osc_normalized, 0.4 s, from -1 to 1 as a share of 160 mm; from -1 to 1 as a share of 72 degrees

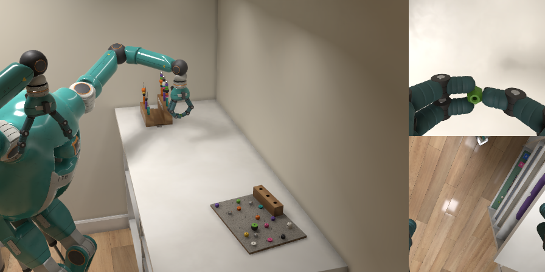R 278 -284 1166, -1 0 -100, 47 88 0, 126, tips 0 -75 146, 12 74 147, -12 74 147. L 396 538 922, 1 -1 -100, 72 70 0, 5, tips 0 13 129, 12 -10 131, -12 -10 131. Base. Camera 1088 -1331 1772, -27 86 -43, 95 30 0

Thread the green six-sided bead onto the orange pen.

[0.000, 0.000, 0.000, 0.000, 0.000, 0.000, -1.00, 0.000, 0.000, 0.000, 0.000, 0.000, 0.000, 0.000, 0.000, 0.000, -0.089, 0.045, 0.050, 0.000, -0.001, 0.025, 1.00, 0.000, 0.000, 0.000, 0.000, 0.000, 0.000, 0.000, 0.000, 0.000, 0.000, 0.000, 0.000]
